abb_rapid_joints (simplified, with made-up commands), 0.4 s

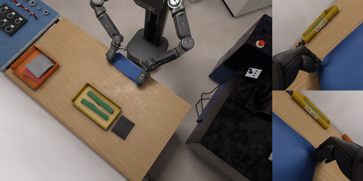R joints 97 12 -118 87 51 -63 101, 600 -6 839, 8 -1 -100, 99 -12 8, 0, tips 13 41 104, 19 46 107, 3 40 106, -11 38 102, -23 40 92. L joints 65 52 -71 87 53 -51 34, 636 276 842, 9 -1 -100, -99 12 -9, 0, tips 12 -36 104, 19 -42 105, 3 -38 106, -11 -38 102, -24 -40 92. Torso joints 651. Base. Camera 1012 503 2095, -24 -16 -96, -55 83 0
T_ROB_R: MoveAbsJ [96.7,11.9,-118.2,87.3,51.5,-63.1,100.6], v10, fine, tool0;
T_ROB_R: g_MoveTo 0.0;
T_ROB_R: Set_thumb [12.6,40.8,104.2];
T_ROB_R: Set_index [19.1,45.7,106.6];
T_ROB_R: Set_middle [2.8,40.0,106.5];
T_ROB_R: Set_ring [-10.6,38.5,102.3];
T_ROB_R: Set_little [-23.5,39.6,91.8];
T_ROB_L: MoveAbsJ [65.1,52.0,-71.4,87.1,52.6,-50.9,34.4], v10, fine, tool0;
T_ROB_L: g_MoveTo 0.0;
T_ROB_L: Set_thumb [12.1,-35.7,104.1];
T_ROB_L: Set_index [18.6,-41.7,105.4];
T_ROB_L: Set_middle [3.4,-38.2,105.6];
T_ROB_L: Set_ring [-10.9,-38.2,102.5];
T_ROB_L: Set_little [-23.6,-40.1,91.9];
Set_torso [650.5];
Set_base [0.0,0.0,0.0];

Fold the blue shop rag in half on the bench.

T_ROB_R: MoveAbsJ [96.8,11.7,-118.4,87.1,50.3,-63.2,101.1], v10, fine, tool0;
T_ROB_R: g_MoveTo 8.9;
T_ROB_R: Set_thumb [13.6,27.0,103.6];
T_ROB_R: Set_index [18.3,56.8,105.6];
T_ROB_R: Set_middle [2.4,55.6,105.9];
T_ROB_R: Set_ring [-10.7,56.9,102.8];
T_ROB_R: Set_little [-24.1,59.0,92.4];
T_ROB_L: MoveAbsJ [64.8,51.8,-71.3,86.8,51.7,-50.0,34.8], v10, fine, tool0;
T_ROB_L: g_MoveTo 10.5;
T_ROB_L: Set_thumb [12.7,-23.9,104.5];
T_ROB_L: Set_index [18.3,-54.9,105.6];
T_ROB_L: Set_middle [3.3,-55.5,106.3];
T_ROB_L: Set_ring [-10.9,-55.5,102.4];
T_ROB_L: Set_little [-23.7,-56.6,92.5];
Set_base [-0.1,0.2,0.0];
